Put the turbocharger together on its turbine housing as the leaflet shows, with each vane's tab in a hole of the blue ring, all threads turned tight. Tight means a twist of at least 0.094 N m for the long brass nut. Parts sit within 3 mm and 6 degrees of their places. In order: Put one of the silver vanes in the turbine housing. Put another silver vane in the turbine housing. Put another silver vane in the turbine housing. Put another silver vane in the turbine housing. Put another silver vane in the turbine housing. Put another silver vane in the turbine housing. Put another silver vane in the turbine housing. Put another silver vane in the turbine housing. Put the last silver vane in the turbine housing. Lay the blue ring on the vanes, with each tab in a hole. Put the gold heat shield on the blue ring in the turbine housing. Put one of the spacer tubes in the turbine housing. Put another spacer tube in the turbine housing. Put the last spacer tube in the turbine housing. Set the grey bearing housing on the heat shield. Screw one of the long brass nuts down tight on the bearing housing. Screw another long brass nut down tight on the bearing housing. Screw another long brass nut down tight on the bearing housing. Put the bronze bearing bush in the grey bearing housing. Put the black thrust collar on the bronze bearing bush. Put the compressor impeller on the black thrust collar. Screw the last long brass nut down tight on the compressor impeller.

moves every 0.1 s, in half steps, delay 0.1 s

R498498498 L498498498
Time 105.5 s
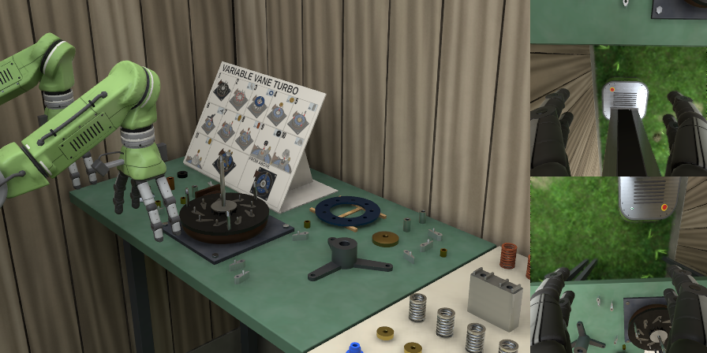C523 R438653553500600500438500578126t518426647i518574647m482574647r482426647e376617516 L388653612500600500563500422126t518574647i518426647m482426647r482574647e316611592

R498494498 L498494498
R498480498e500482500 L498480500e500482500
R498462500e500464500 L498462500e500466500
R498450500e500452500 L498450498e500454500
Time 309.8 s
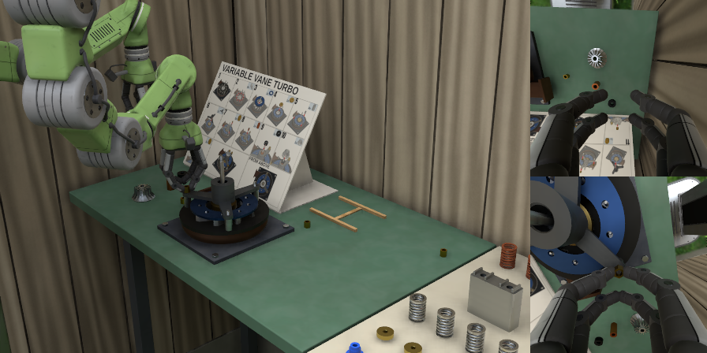C523 R448670630500600500402500480007t519489646i518512646m482505643r482495643e425617557 L416648688500600500436500577029t519523647i518478647m482477646r482523647e370597627

R508498497500570500500t499520489
R502498498500528500500i500472484
hold
hold
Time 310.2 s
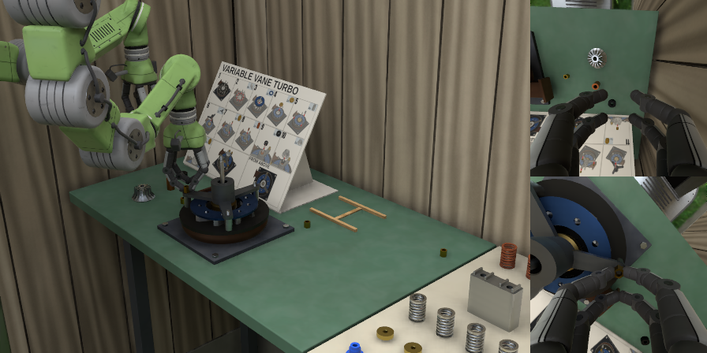C523 R449670630500600500401500511007t518489646i518512646m482505643r482495643e425617558 L416648687500600500436500577029t519523647i518478647m482477646r482523647e370597626

R502498498502526500500t500524487i500466480m500473483r500527483
R506498496502554500500t501532480i500457469m500465473r500536472
R508498495500566502500t501533478i500456467m500463471r500537470
R507498493500568502500
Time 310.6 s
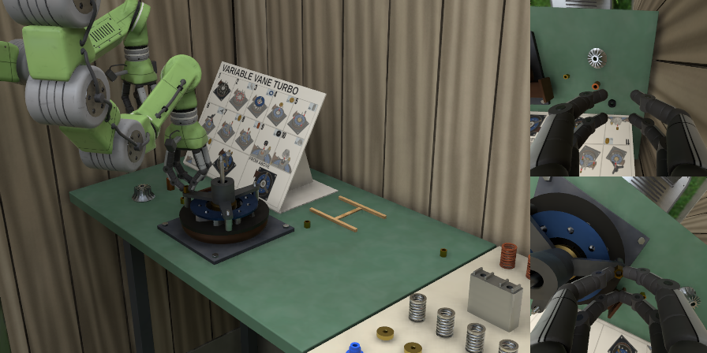C523 R450670630500600500408500540006t519490646i518512645m482505643r482496643e425618557 L416648688500600500436500577029t519523647i518478647m482477646r482523647e370597627

R507498491500568500500t500533478
R505498492500568500500
R505498492500568500500
R505498490500568500500
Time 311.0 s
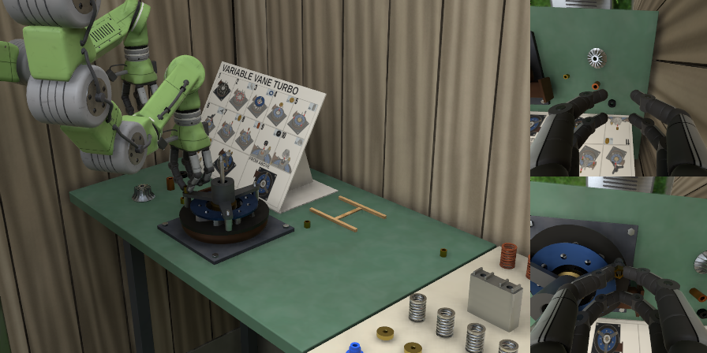C523 R452670629500600500438500578006t518490646i518512645m482505643r482496643e426619557 L416648687500600500436500577029t519523647i518478647m482477646r482523647e370597627

R503496490500570500500
R503498490500570500500
R501498490500568500500
R501498488502568500500
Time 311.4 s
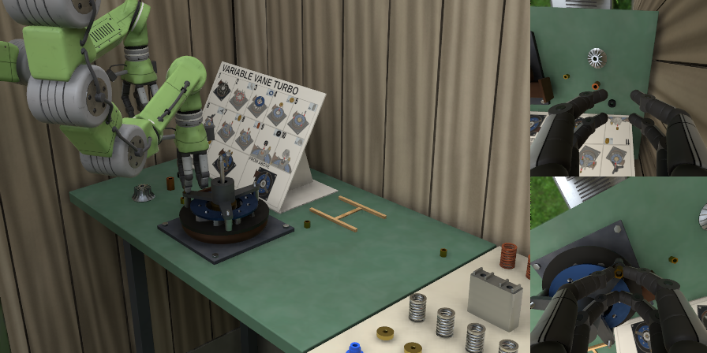C523 R453670627500600500482500598006t518490646i518512645m482505643r482496643e426620555 L416648687500600500436500577029t519523647i518478647m482477646r482523647e370597627

R499498488502568500500
R499498490500566500500
R499498492500544500500
R502498496500518500500
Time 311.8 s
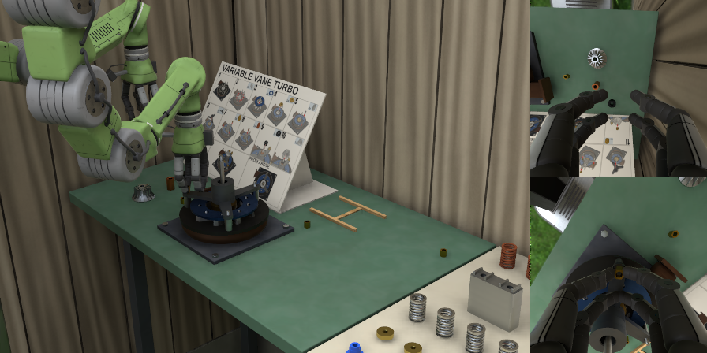C523 R451670625499600500523500597001t519493644i518510645m482505643r482496643e425621554 L416648688500600500436500577029t519523647i518478647m482477646r482523647e370597627

hold
Rt498520487i500460469m500462471r500538470
Rt499518488i500460470m500463471
Rt499510494i500470480m500472481r500528481
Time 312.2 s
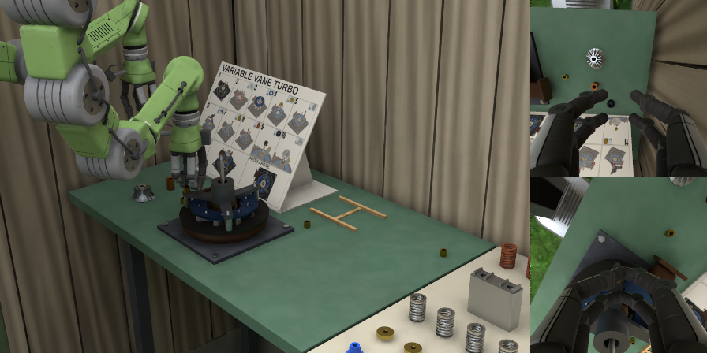C523 R451669626499600500525500597000t521503639i518508644m482505643r482496643e425621554 L416648688500600500436500577029t519523647i518478647m482477646r482523647e370597627

Rt499493503i500491495m500494497r500506497
Rt498481507i500508501m500511503r500489503
R511502491t498479507i500510502m500513503r500487503
Rt498476508i500512503m500511503
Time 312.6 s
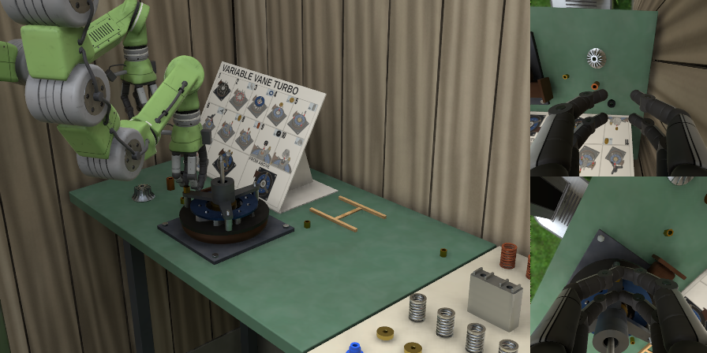C523 R451669626499600501525500597000t521497641i518512645m482512645r482489645e425621554 L416648688500600500436500577029t519523647i518478647m482477646r482523647e370597627

Rt497477507i500506501
Rt497477507
Rt497492502
Rt499505499
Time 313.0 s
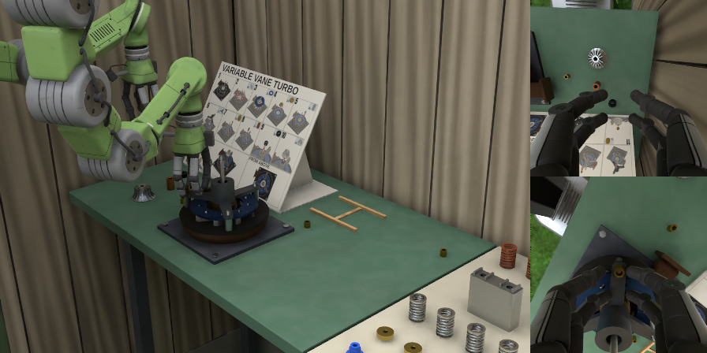C523 R453670624500600500525500597029t518473648i518518646m482518647r482483646e426621554 L417648687500600500436500577029t519523647i518478647m482477646r482523647e370597627

Rt500509498
hold
hold
R500498504500468500500
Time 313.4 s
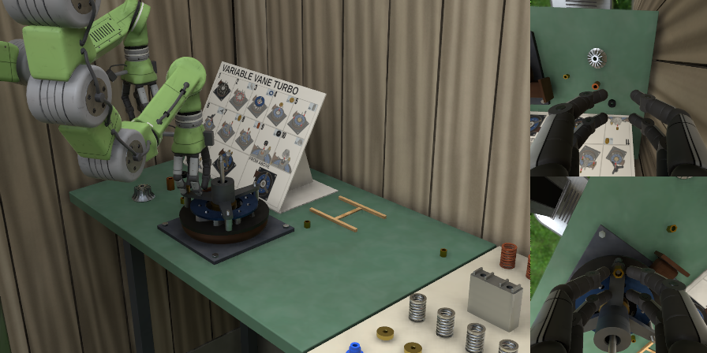C523 R452670625500600500525500597021t518482647i518518646m482518647r482483646e425621554 L416648688500600500436500577029t519523647i518478647m482477646r482523647e370597627

R505498510500436500500
R505498512500422500500
R501500510500426500500
R499500506500452500500
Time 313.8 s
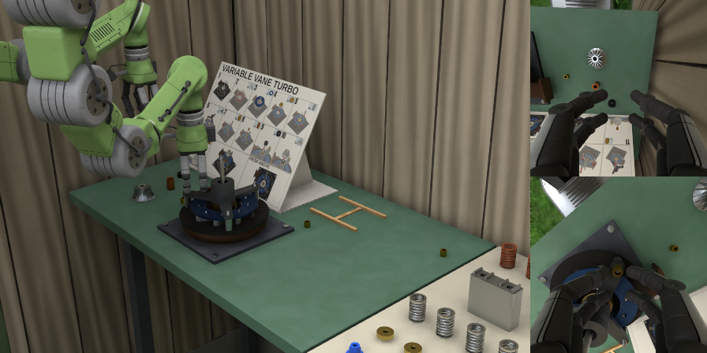C523 R453669627500600500476500597020t518482646i518518646m482518647r482483646e426619556 L416648688500600500436500577029t519523647i518478647m482477646r482523647e370597627

hold
hold
hold
Rt500503500i500498500m500497500r500502500
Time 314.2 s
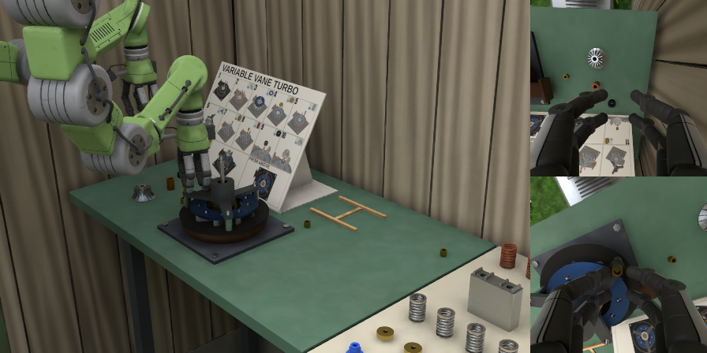C523 R453670628500600500468500595020t518482646i518518646m482518647r482483646e426619556 L416648688500600500436500577029t519523647i518478647m482477646r482523647e370597627

Rt500505500i500496500m500495500r500504500
R500498498m500495500r500504500
Rt500505500i500496500m500495500r500504500
Rt501500500i500496500m500495500r500504500
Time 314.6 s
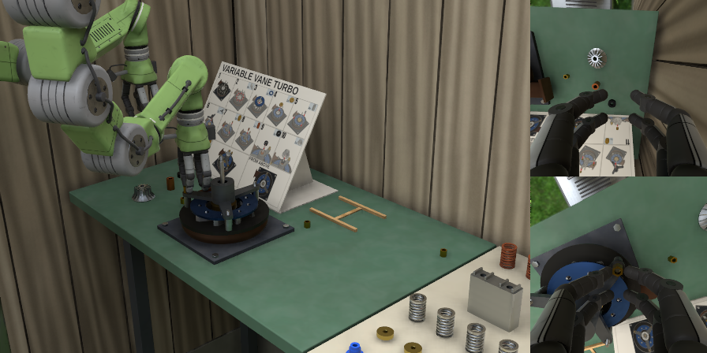C523 R453670628500600500469500595013t518486647i518514646m482513647r482486646e426619556 L416648688500600500436500577029t519523647i518478647m482477646r482523647e370597627

Ri500496501m500495500r500504501
Ri500496500m500495499r500505500
Ri500501500m500495500r500505500
Rm500496500r500506500
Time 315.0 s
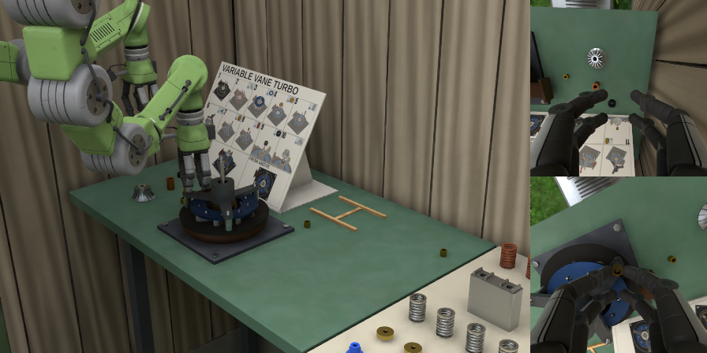C523 R453669628500600500469500595011t519485647i518512647m482507646r482492647e426619557 L416648688500600500436500577029t519523647i518478647m482477646r482523647e370597627

Rt499514494i500480491m500483491r500518491
Rt499526486i500463478m500467477r500534477
Rt500534478i500453464m500457462r500543462
hold
Rm500458464r500542464
hold
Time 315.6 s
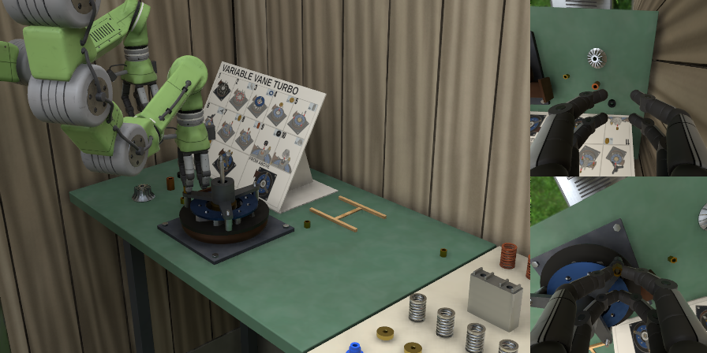C523 R453670628500600500469500595006t519488646i518510646m482504645r482495645e426619556 L416648688500600500436500577029t519523647i518478647m482477646r482523647e370597627

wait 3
R500496498
hold
hold
R501496494502520500500
R501496492502542500500
R501496490500554500500
R501496490500554500500
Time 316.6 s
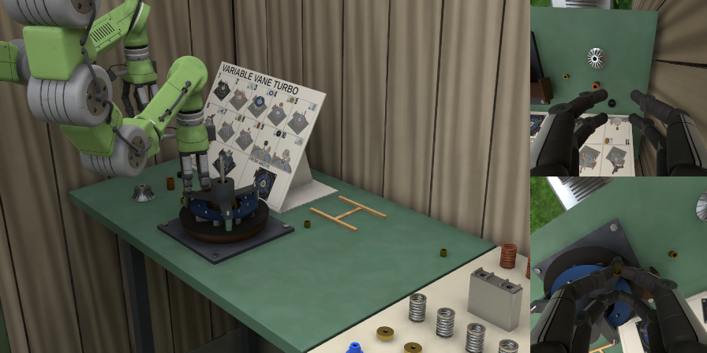C523 R453670627500600500487500599006t518488646i518510646m482504645r482495645e426620555 L416648688500600500436500577029t519523647i518478647m482477646r482523647e370597627

R499496490500554500500
R491496489500550504500
R483502489498532504500t501522485i500462468
R483502493t501522486
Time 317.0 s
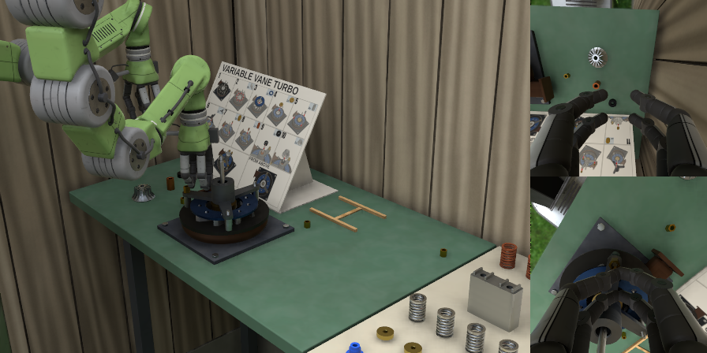C523 R455669625500600501523499597000t517498640i518503644m482504645r482495645e426621554 L417648687500600500436500577029t519523647i518478647m482477646r482523647e370597626

Rt501493506i500505502m500500501r500501501
Ri500504502
Rt501488506i500508502m500508501r500492501
Rt501480505i500514501m500512500r500489499
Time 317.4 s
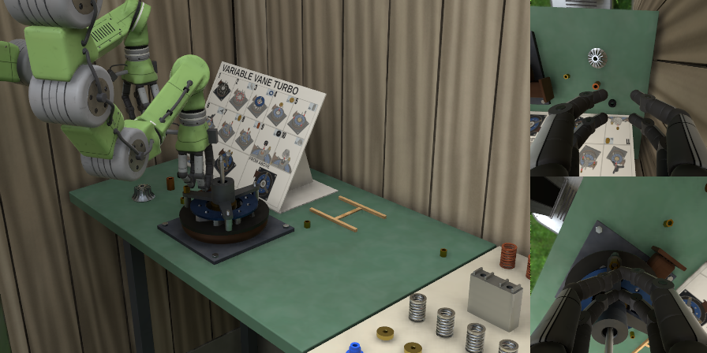C523 R455668625501600501526499597000t516499642i518507646m482507647r482493647e426620555 L417648687500600500436500577029t519523647i518478647m482477646r482523647e370597626

Rt502478505i500510500
Rt503477505i500506500r500493500
Rt503479504
R494504497500500498500t503493501
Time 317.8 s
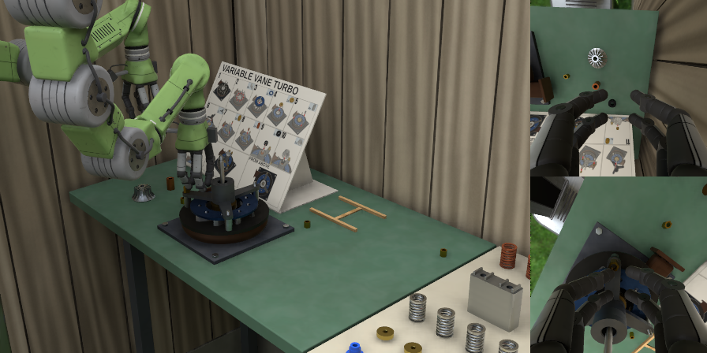C523 R453669625499600500525500597025t518477647i518518646m482517647r482483646e426621554 L416648687500600500436500577029t519523647i518478647m482477646r482523647e370597626

Rt501505499
Rt500509499
Rt499508499
Rt499504500
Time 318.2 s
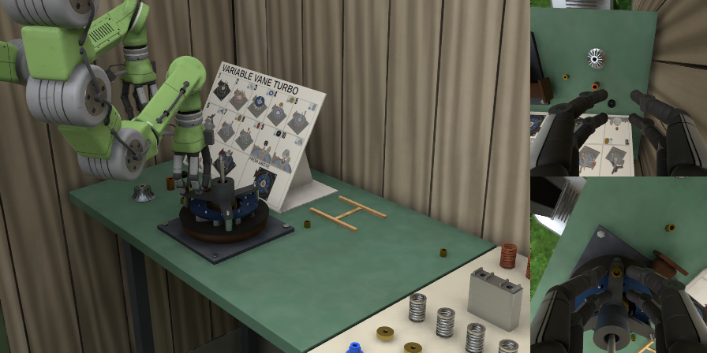C523 R453669625500600500526500597023t519479647i518518647m482518647r482482646e426621554 L416648688500600500436500577029t519523647i518478647m482477646r482523647e370597627

hold
R498494498500498500500r500499500
R496480498500492500500t500499500
R492466501500480500500
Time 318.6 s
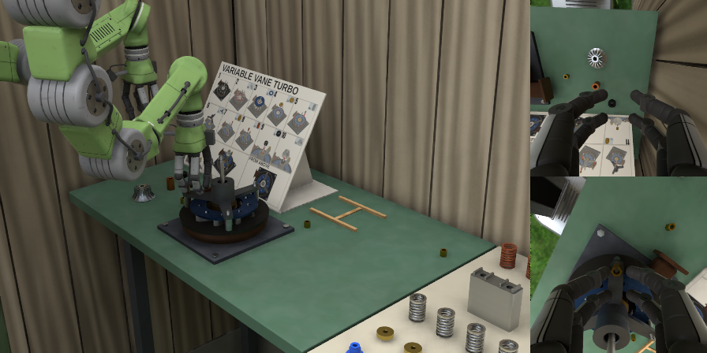C523 R453669625500600500525500597020t518482647i518518647m482518647r482482646e426620554 L416648688500600500436500577029t519523647i518478647m482477646r482523647e370597627

R484470505500452500500
R475482510500424500500
R469494511500408500500
R467496511500402500500
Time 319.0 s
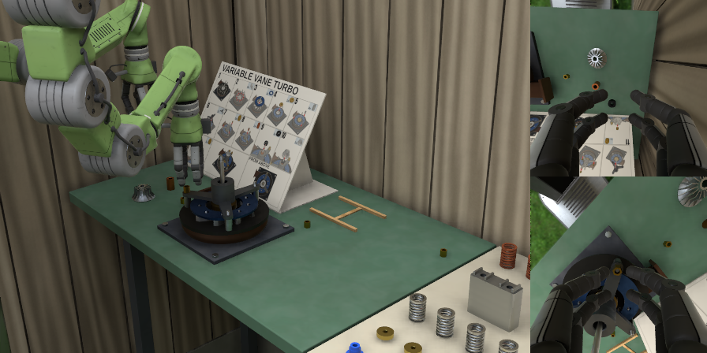C523 R449664627500600500485500599021t518481647i518518647m482518647r482482646e425619556 L416648688500600500436500577029t519523647i518478647m482477646r482523647e370597627

R465500511500402500500
R465502511500402500500
R467504511500400500500
R467502511500400500500
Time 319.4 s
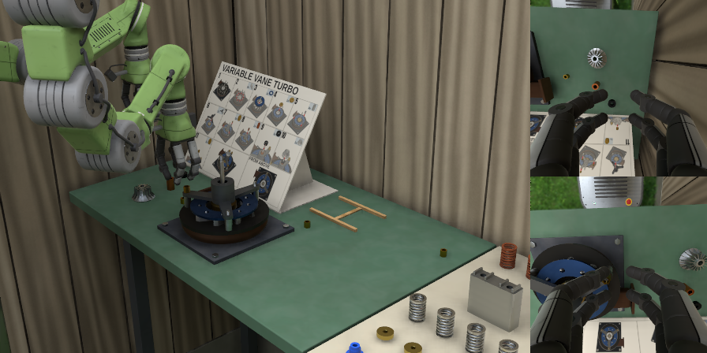C523 R442664630500600500424500565021t518481647i518518647m482518647r482481646e423617557 L416648688500600500436500577029t519523647i518478647m482477646r482523647e370597627

R469502513500402500500
R471504513500402500500
R473504516502400500500
R473504516502400500500
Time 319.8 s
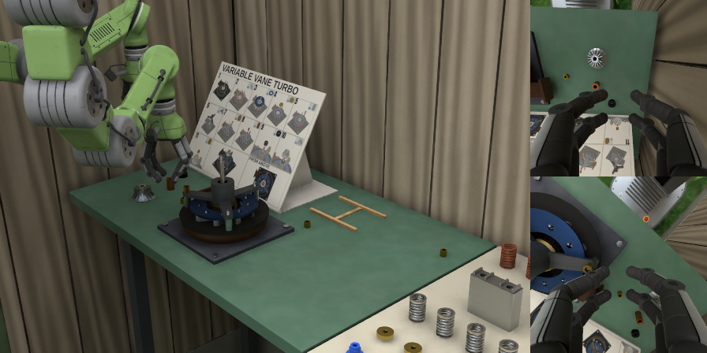C523 R436665633500600500400500500021t518481647i518518647m482518647r482481646e421616559 L416648688500600500436500577029t519523647i518478647m482477646r482523647e370597627

R477502518500402500500
R479504518500402500500
R486504521502402500500
R490504525502400500500
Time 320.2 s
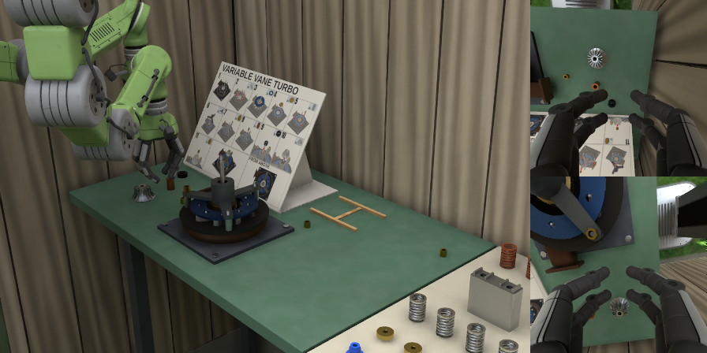C523 R432666637500600500424500435021t518481647i518518647m482518647r482481646e421613562 L416648688500600500436500577029t519523647i518478647m482477646r482523647e370597627

R499504530500400500500
R507506534500402500500e505472534 Le500502502
R517510539502402500500
R526516542502404500500
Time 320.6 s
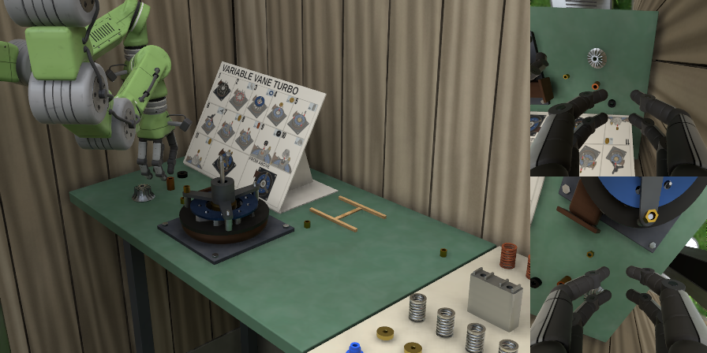C523 R432668644500600499485499401021t518481647i518518647m482518647r482481646e422608569 L416648688500600500436500577029t519523647i518478647m482477646r482523647e370597627

R528540542502410500500
R525560536502422500500
R516566521502450500500
R507554507504478500500
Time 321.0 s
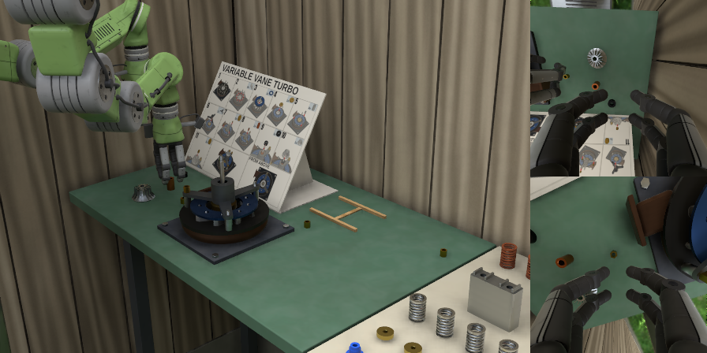C523 R437677653500600499544499410021t518481647i518518647m482518647r482481646e424605578 L416648688500600500436500577029t519523647i518478647m482477646r482523647e370597627

R502532498
hold
hold
hold
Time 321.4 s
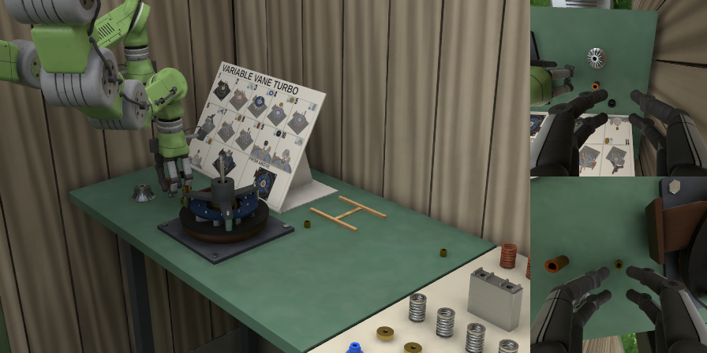C523 R438683653500600500549500413021t518481647i518518647m482518647r482481646e424606578 L416648688500600500436500577029t519523647i518478647m482477646r482523647e370597626

hold
hold
R500500500
hold
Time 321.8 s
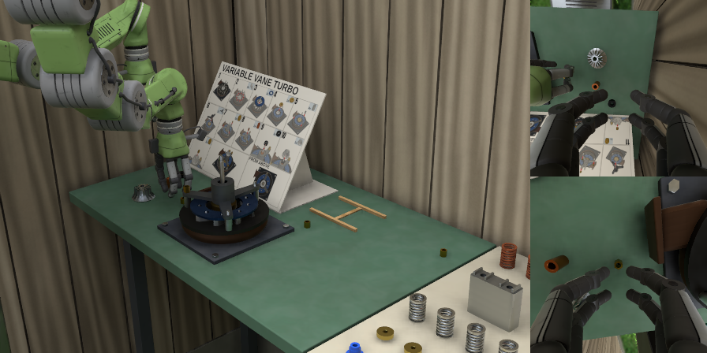C523 R438683653500600500548500412021t518481647i518518647m482518647r482481646e424606578 L416648688500600500436500577029t519523647i518478647m482477646r482523647e370597627

R500500498
hold
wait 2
R502512496
R502526496500498500500
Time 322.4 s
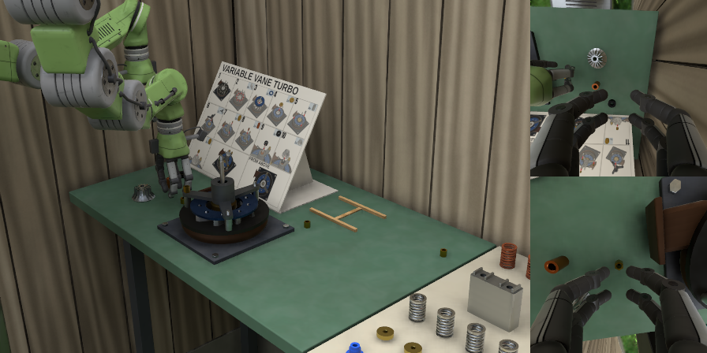C523 R438683654500600501548501412021t518481647i518518647m482518647r482481646e425606579 L416648688500600500436500577029t519523647i518478647m482477646r482523647e370597627

R500534496
R500528498
R500516496
R500504496
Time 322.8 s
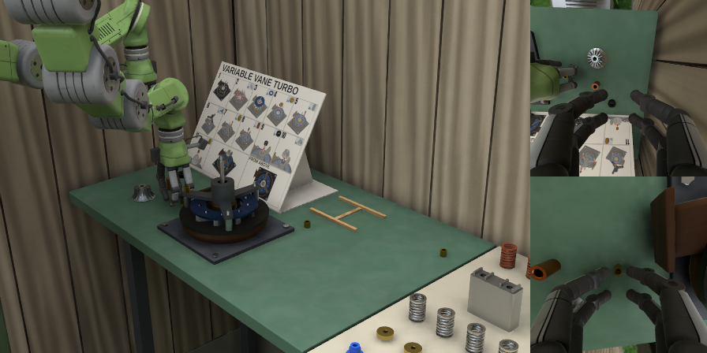C523 R438690654500600500549500413021t518481647i518518647m482518647r482481646e425606580 L416648688500600500436500577029t519523647i518478647m482477646r482523647e370597627

hold
hold
hold
Rt500503500i500497500m500497500r500502500
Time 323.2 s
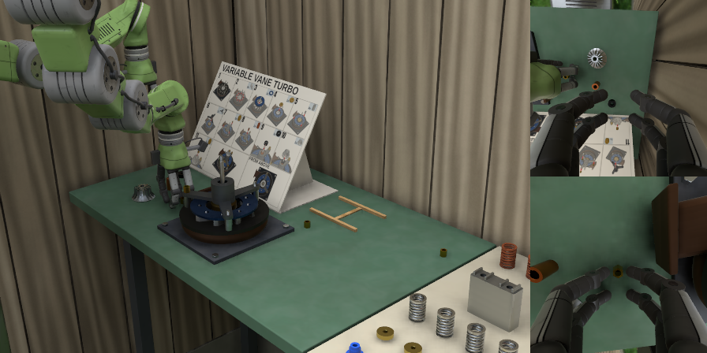C523 R438690653500600500549500413021t518481647i518518647m482518647r482481646e425606580 L416648688500600500436500577029t519523647i518478647m482477646r482523647e370597627

Rt500505500i500495500m500495500r500505500
Rt500505500m500495500
Rt500505500i500495500m500495500r500505500
Rt500505500i500496500m500496500r500505500
Rt500512494i500482492m500483492r500517492
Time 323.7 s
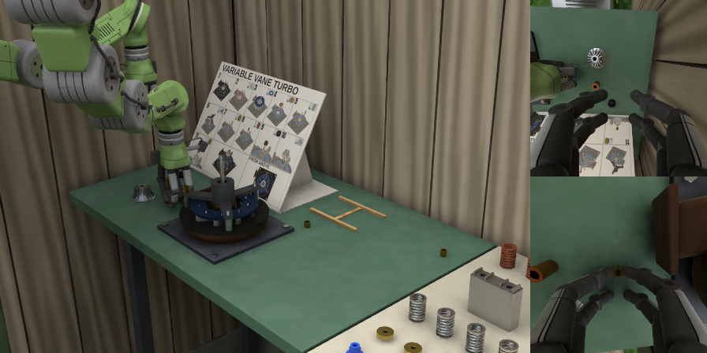C523 R438690653500600500549500413011t518487647i518513647m482512647r482487647e425606580 L416648688500600500436500577029t519523647i518478647m482477646r482523647e370597627

Rt500523486i500466479m500468480r500532480
Rt500525485i500464476m500469479r500530480
Rt500521488i500468480m500475484r500524485
Rt500522488i500466479m500474483r500525484
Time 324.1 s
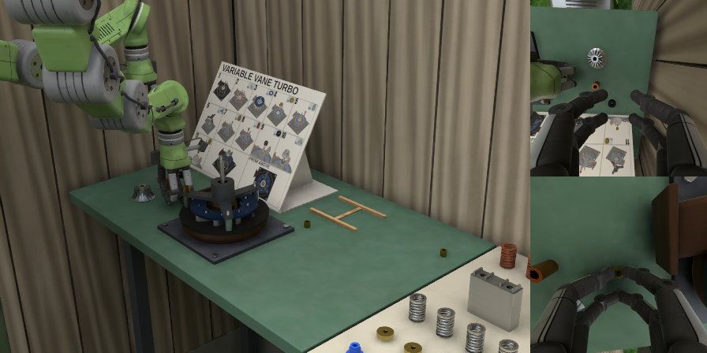C523 R438690653500600500549500413006t518489645i518512646m482505643r482495643e425606580 L416648688500600500436500577029t519523647i518478647m482477646r482523647e370597627

Rr500526484
Rt500523487i500465478m500473482r500526483
hold
R500494498
R502474498500498500500
R506450497500494500500
R528428496500478500500
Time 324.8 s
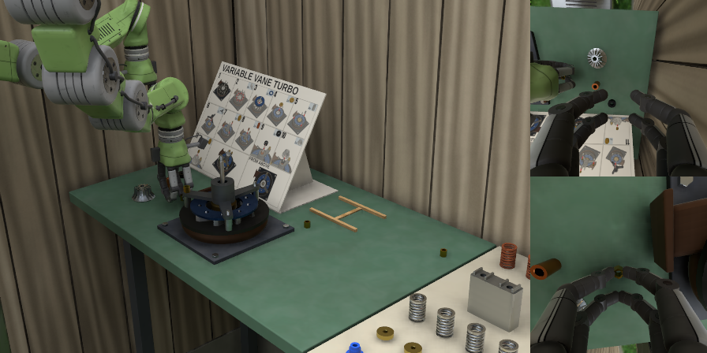C523 R438685653500600501551500414006t518489645i518512646m482505643r482495643e425606579 L416648688500600500436500577029t519523647i518478647m482477646r482523647e370597627

R554418493500460500500
R586426491500438500500
R607444487498424498500
R616456472498424498500
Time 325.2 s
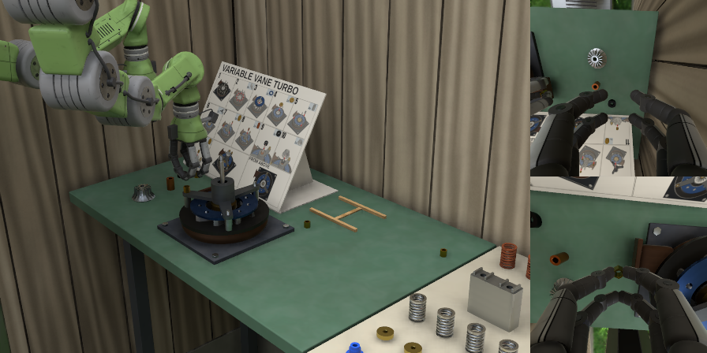C523 R454671652500600501580500440006t518489645i518512646m482505643r482495643e431602578 L416648687500600500436500577029t519523647i518478647m482477646r482523647e370597627

R613460456498432500500
R600462431500448500500
R587462416500464498500
R570468406500476498500
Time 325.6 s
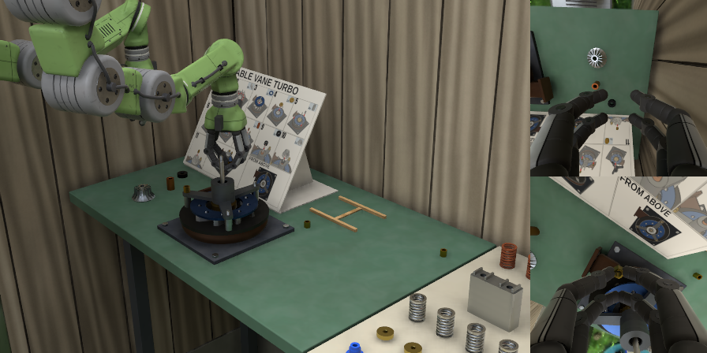C523 R475663640500600501597501475006t518489645i518512646m482505643r482495643e438600571 L416648688500600500436500577029t519523647i518478647m482477646r482523647e370597627

R561476410498484498500
R544496432498490500500
R528512457498494500500
R512514481
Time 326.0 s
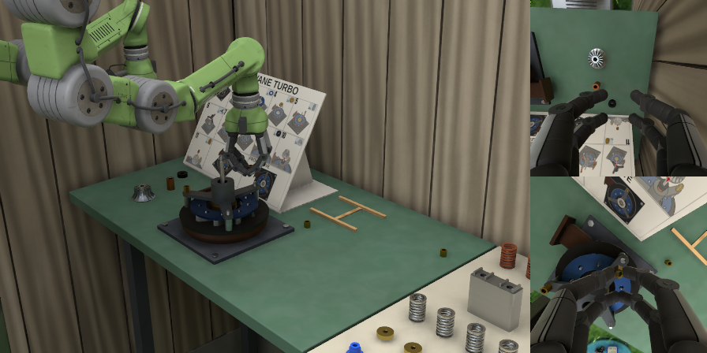C523 R485662625500600501599500484006t518489645i518512646m482505643r482495643e440601562 L416648687500600500436500577029t519523647i518478647m482477646r482523647e370597627

R501506494
hold
hold
hold
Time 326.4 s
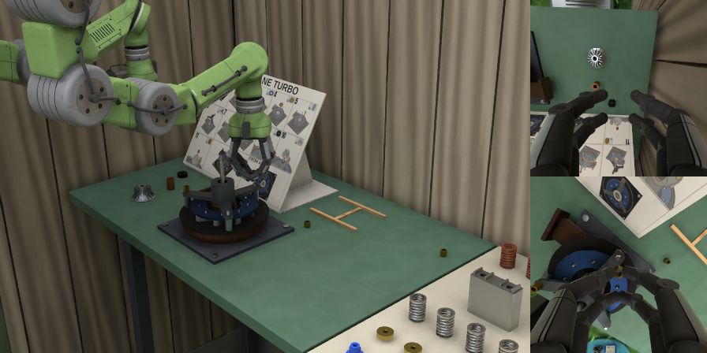C523 R485663625500600500599500484006t518489645i518512646m482505643r482495643e440602562 L416648688500600500436500577029t519523647i518478647m482477646r482523647e370597627

hold
hold
R500498498
hold
hold
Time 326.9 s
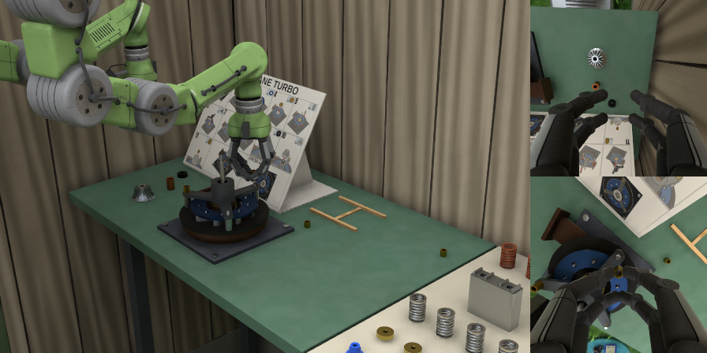C523 R485662625500600500599500484006t518489645i518512646m482505643r482495643e440602562 L416648688500600500436500577029t519523647i518478647m482477646r482523647e370597627

hold
R501508506
R501518514
R501522514
